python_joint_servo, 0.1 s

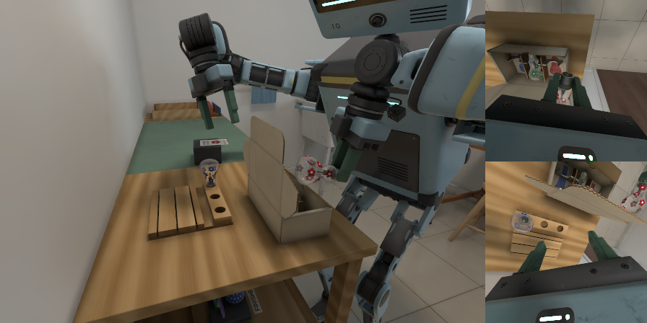R joints 133 36 -83 86 114 -93 37, 538 -145 246, -9 30 -95, -29 90 31, 82. L joints 125 39 -80 128 -85 89 -118, 401 106 171, 12 -15 -98, 46 88 -8, 25. Torso joints 366. Base. Camera 809 366 375, -51 -77 -38, -84 55 0
right.servo_j([2.313, 0.627, -1.457, 1.504, 1.993, -1.631, 0.638])
right.gripper.move(0.082)
left.servo_j([2.186, 0.688, -1.398, 2.234, -1.492, 1.555, -2.058])
left.gripper.move(0.025)
torso.move(0.366)
base.move(0.000, 0.000, 0.000)

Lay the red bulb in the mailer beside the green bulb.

right.servo_j([2.293, 0.702, -1.535, 1.605, 1.874, -1.602, 0.727])
left.servo_j([2.151, 0.514, -1.482, 2.133, -1.513, 1.587, -1.880])
left.gripper.move(0.022)
torso.move(0.367)
